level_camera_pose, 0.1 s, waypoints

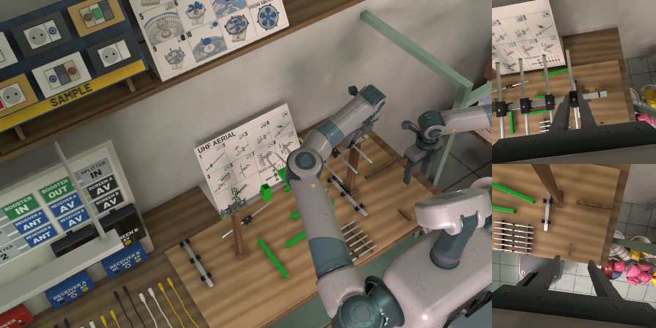R 504 1438 1113, -1 100 1, 84 0 54, 70. L 280 1350 1211, -14 97 21, 85 0 53, 19. Base. Camera 1666, -5 77 64, 100 6 0
R626859528499600501584500554070 L570838553486597521585500553019 B500500500

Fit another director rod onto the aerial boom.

L570841553486597521584500554000
